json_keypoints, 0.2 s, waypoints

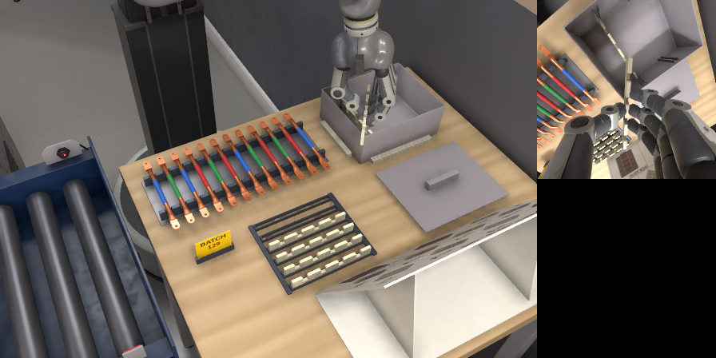R 586 201 993, 14 10 -98, 62 77 17, 0, tips 0 -12 175, 30 12 178, 0 12 178, -30 12 178. Base. Camera 1222 -352 1714, -58 30 -75, 47 88 -1
{"arm": {"points": [568.2, 188.5, 1111.5, 579.2, 192.8, 991.6, 591.8, 208.4, 995.1], "thumb": [0.0, -11.9, 175.4], "index": [30.3, 11.8, 177.8], "middle": [0.0, 11.8, 177.9], "ring": [-30.3, 11.6, 178.2]}, "base": [0.0, 0.0, 0.000]}

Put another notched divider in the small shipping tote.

{"arm": {"points": [547.5, 241.5, 1115.5, 557.1, 247.4, 995.6, 565.3, 265.4, 998.8], "thumb": [0.0, 5.7, 167.0], "index": [30.3, 2.1, 174.0], "middle": [0.0, 2.1, 174.1], "ring": [-30.3, 1.2, 174.2]}, "base": [0.2, 0.0, 0.000]}
